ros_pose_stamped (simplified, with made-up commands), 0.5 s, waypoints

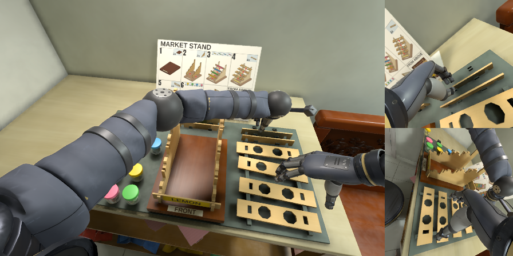R 421 -140 937, 0 0 -100, 26 97 0, 96, tips 15 -12 123, 21 106 124, 4 106 125, -13 107 122, -28 104 102. L 692 -21 859, 2 0 -100, -97 -22 -2, 13, tips 15 -33 124, 23 -61 125, 6 -61 125, -10 -40 66, -21 -39 59. Base. Head 22 46. Camera 125 30 1374, 64 26 -72, 38 -93 0
right_pose: {position: {x: 0.4210, y: -0.1402, z: 0.9372}, orientation: {x: 0.130, y: 0.991, z: 0.001, w: 0.001}}
right_gripper: {position: 0.0960}
right_thumb: {thumb_x: 0.0150, thumb_y: -0.0121, thumb_z: 0.1230}
right_index: {index_x: 0.0211, index_y: 0.1059, index_z: 0.1239}
right_middle: {middle_x: 0.0039, middle_y: 0.1063, middle_z: 0.1253}
right_ring: {ring_x: -0.0125, ring_y: 0.1067, ring_z: 0.1216}
right_little: {little_x: -0.0282, little_y: 0.1044, little_z: 0.1022}
left_pose: {position: {x: 0.6917, y: -0.0215, z: 0.8587}, orientation: {x: -0.782, y: 0.623, z: -0.009, w: 0.009}}
left_gripper: {position: 0.0132}
left_thumb: {thumb_x: 0.0146, thumb_y: -0.0329, thumb_z: 0.1242}
left_index: {index_x: 0.0233, index_y: -0.0612, index_z: 0.1252}
left_middle: {middle_x: 0.0060, middle_y: -0.0609, middle_z: 0.1249}
left_ring: {ring_x: -0.0096, ring_y: -0.0400, ring_z: 0.0661}
left_little: {little_x: -0.0209, little_y: -0.0393, little_z: 0.0591}
base: {forward: 0.0000, left: 0.0000, turn_left: 0.000}
head: {pan: 0.385, tilt: 0.803}

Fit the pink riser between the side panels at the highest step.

right_pose: {position: {x: 0.4211, y: -0.1400, z: 0.9372}, orientation: {x: 0.130, y: 0.991, z: 0.001, w: 0.001}}
right_thumb: {thumb_x: 0.0149, thumb_y: -0.0120, thumb_z: 0.1231}
right_index: {index_x: 0.0210, index_y: 0.1062, index_z: 0.1247}
left_pose: {position: {x: 0.6908, y: -0.0209, z: 0.8388}, orientation: {x: -0.782, y: 0.623, z: -0.004, w: 0.007}}
left_thumb: {thumb_x: 0.0146, thumb_y: -0.0328, thumb_z: 0.1242}
left_index: {index_x: 0.0239, index_y: -0.0611, index_z: 0.1256}
left_ring: {ring_x: -0.0096, ring_y: -0.0399, ring_z: 0.0661}
left_little: {little_x: -0.0214, little_y: -0.0395, little_z: 0.0586}
